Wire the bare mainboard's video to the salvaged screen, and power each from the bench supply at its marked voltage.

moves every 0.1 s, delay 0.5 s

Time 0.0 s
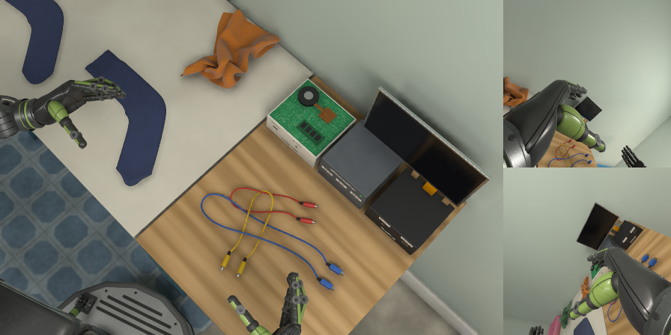C569 R508752292466485593592517536096t515488623i521606624m504606625r487607622l472604602e447785195 L429745372583489446450524417096t515512623i521394624m504394625r487393622l472396602e305764355

hold
R500499501
R499498502501499502500
R498496504504497505500
R497493506506495508500
R496490507508494512500
R495488509510492515500
R494485511512489518500e514503503 L500499501
R494483511513487522500e518502503
R494481512513485526500e519504505
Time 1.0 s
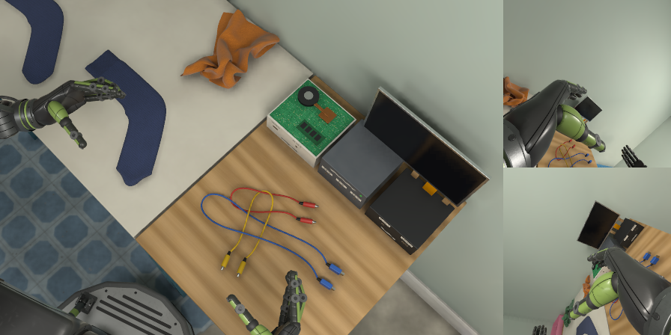C569 R508751293465482592590519538096t515488623i521606624m504606625r487607622l472604602e447786196 L428745372583489446450524417096t515512623i521394624m504394625r487393622l472396602e305764355

R494479512514482529500e521505508
R494478512514479532500
R495478513513476534500
R496479513511473537500
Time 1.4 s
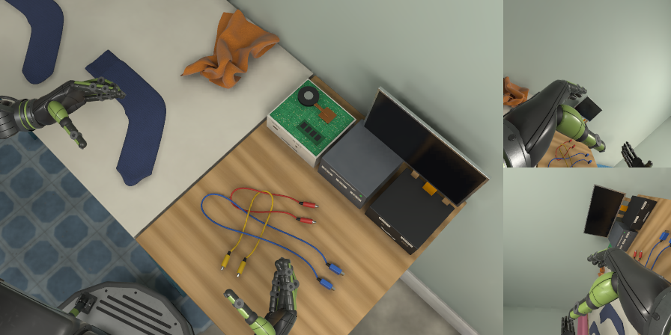C569 R506747295461464585582530550096t515488623i521606624m504606625r487607622l472604602e452787197 L428745372583489446450524417096t515512623i521394624m504394625r487393622l472396602e305764355

R497479514510470539500
R499480516508468542500
R502482518505467544500
R505485520503467545500
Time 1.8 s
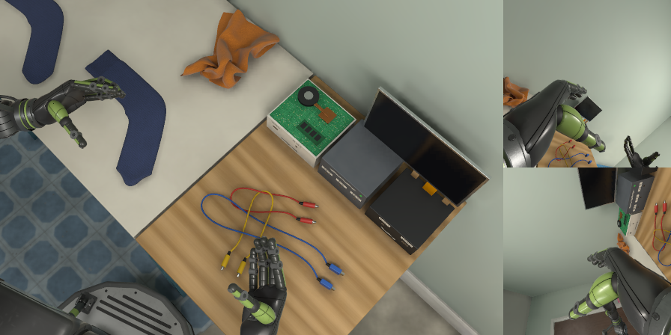C569 R503736300465429562545545577096t515488623i521606624m504606625r487607622l472604602e460789200 L428745372583489446450524417096t515512623i521394624m504394625r487393622l472396602e305764355

R506489523500467545500
R506493527497467546500
R505497531495468546500e525498519
R504501533493470545500e521500521
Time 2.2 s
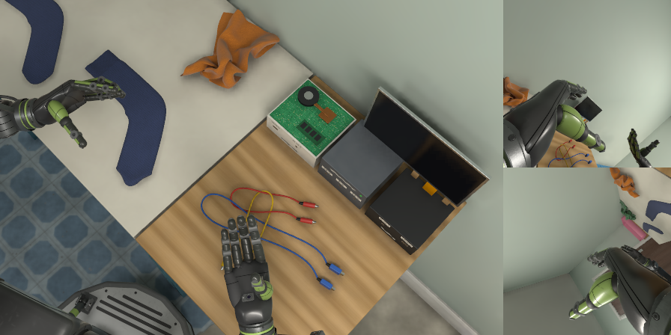C569 R503726306493408539480540589096t515488623i521606624m504606625r487607622l472604602e472791206 L429745372583489446450524417096t515512623i521394624m504394625r487393622l472396602e305764355

R503505534491473545500e519500521
R501509535489476545500e518499521
R498512535488478545500e517499521
R494514534488478545500
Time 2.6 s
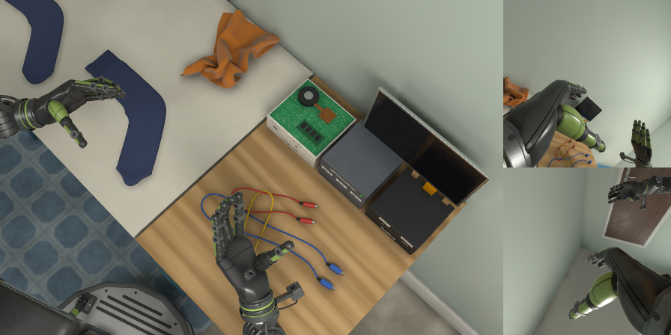C569 R507722316534418546424504565096t515488623i521606624m504606625r487607622l472604602e485790213 L429745372583489446450524417096t515512623i521394624m504394625r487393622l472396602e305764355

R490515532487479545500
R487516529486481544500e516494519
R484517526486483544500e517492518
R482518523486485544500e516491518
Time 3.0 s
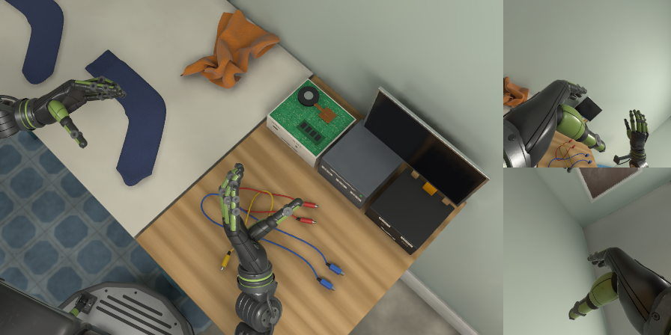C569 R509725332554457573418454534096t515488623i521606624m504606625r487607622l472604602e493790223 L429745372583489446450524417096t515512623i521394624m504394625r487393622l472396602e305764355

R481518520486487542500e515491518
R481518517485490540500e514490517
R482519513484493539500e514490516
R482518510484496538500e513489515
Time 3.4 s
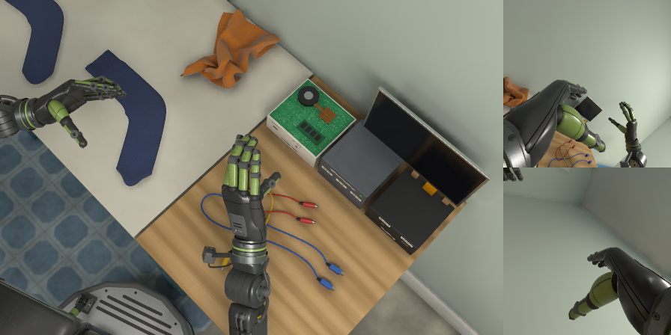C569 R504734348540507591455415527096t515488623i521606624m504606625r487607622l472604602e500789232 L429745373583489446450524417096t515512623i521394624m504394625r487393622l472396602e305764355

R483518508484499536500e513489514
R486517505485501533500e512488513
R488518502485503530500e511488511
R490517500485505527500e510488511
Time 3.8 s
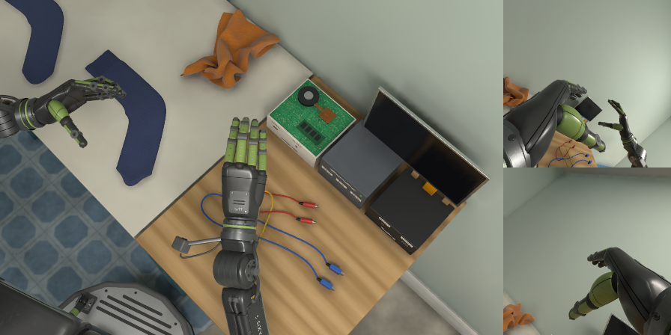C569 R495744357506543590506410543096t515488623i521606624m504606625r487607622l472604602e506785240 L429745373583489446450523417096t515512623i521394624m504394625r487393622l472396602e305764355

R492516499486507525500e510488510
R495516497486508523500e509489509
R496514496487509520500e508490508
R498513495488509517500e507490508
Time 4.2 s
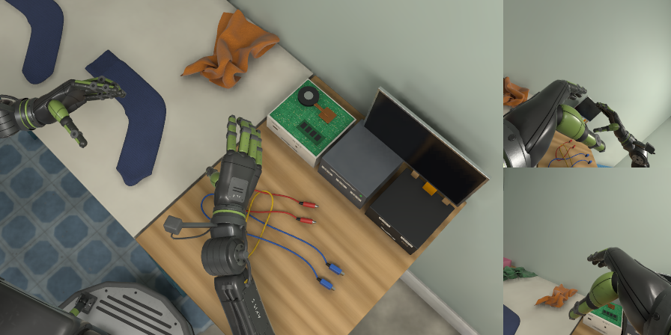C569 R487753360476558578547437562096t515488623i521606624m504606625r487607622l472604602e511781246 L429745373583489446450524417096t515512623i521394624m504394625r487393622l472396602e305764355

R499512495490510514500e506491506
R500511494491510512500e505492506
R500508494492508510500e505493505
R501507494493507509500e504494504
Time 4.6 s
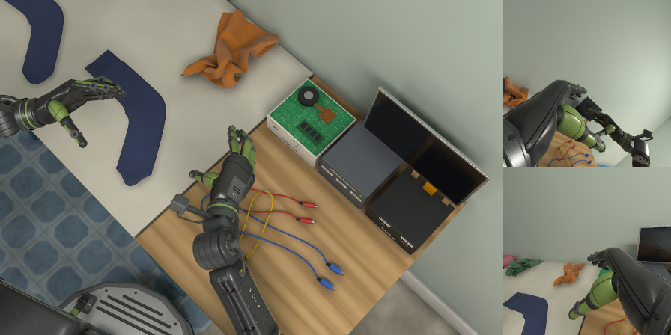C569 R484760360461561569569469566096t515488623i521606624m504606625r487607622l472604602e515776251 L429745373583489446450524417096t515512623i521394624m504394625r487393622l472396602e305764355

R502506495494507507500e503494503
R501505496495506505500e503495503
R501503497497504503500
R500501498498502502500
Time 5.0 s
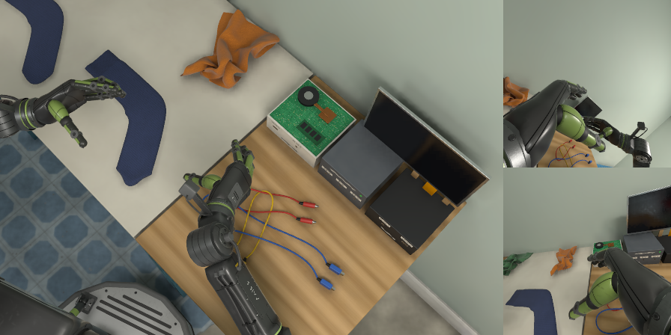C569 R483767358456562564583501556096t515488623i521606624m504606625r487607622l472604602e517772253 L429745373583489446450524417096t515512623i521394624m504394625r487393622l472396602e305764355

hold
hold
hold
hold
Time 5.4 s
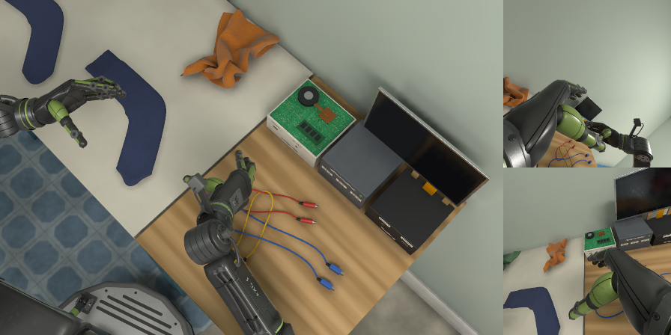C569 R483770356455563563587514548096t515488623i521606624m504606625r487607622l472604602e519770255 L429745373583489446450524417096t515512623i521394624m504394625r487393622l472396602e305764355

hold
R499498498
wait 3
B501496494
B502487480
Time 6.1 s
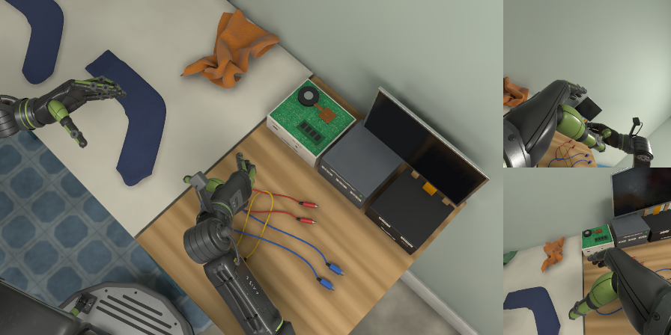C569 R483771356455564563588518545096t515488623i521606624m504606625r487607622l472604602e519770255 L429745373583489446450524417096t515512623i521394624m504394625r487393622l472396602e305764355

B503475463
B503465448
B504459439
B504456434
B504457436
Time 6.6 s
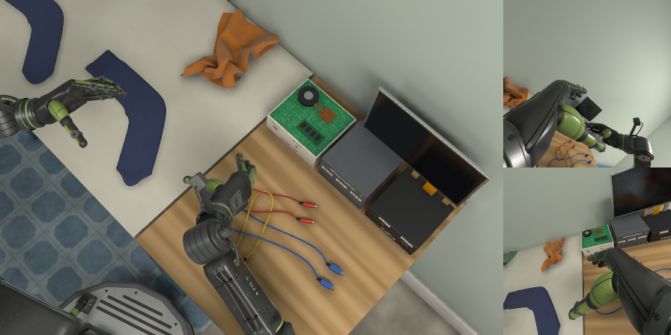C569 R484770355456564563588517544096t515488623i521606624m504606625r487607622l472604602e519770254 L429745372583488446449524417096t515512623i521394624m504394625r487393622l472396602e306764356

B504461442
B503469454
B502480470
B501492487
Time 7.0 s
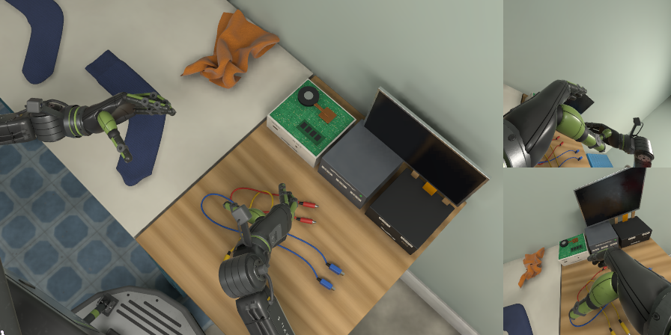C569 R509770337465564569593518531096t515488623i521606624m504606625r487607622l472604602e529769232 L457745362575489435438523425096t515512623i521394624m504394625r487393622l472396602e333764363

hold
hold
hold
hold
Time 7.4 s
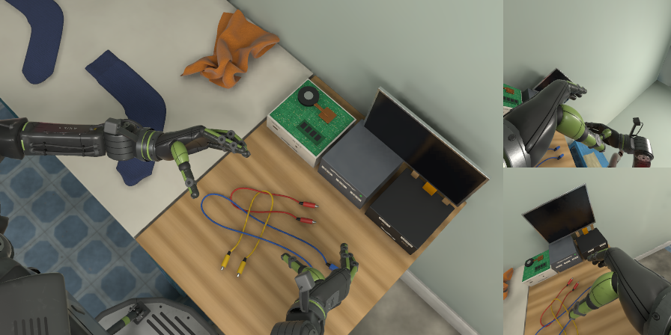C569 R535771310477563574597518515096t515488623i521606624m504606625r487607622l472604602e537770204 L489745343562489423426523437096t515512623i521394624m504394625r487393622l472396602e365764366

hold
hold
hold
hold
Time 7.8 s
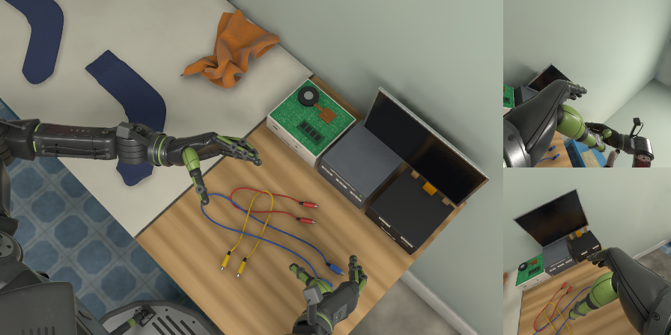C569 R537770307479564574598517513096t515488623i521606624m504606625r487607622l472604602e537770201 L491745342561488421425524439096t515512623i521394624m504394625r487393622l472396602e369764366

hold
Li499500500m500507500r500502500
Li497500500m500533494r500520501l501508504
Li495500500m501555473r501551487l503537506
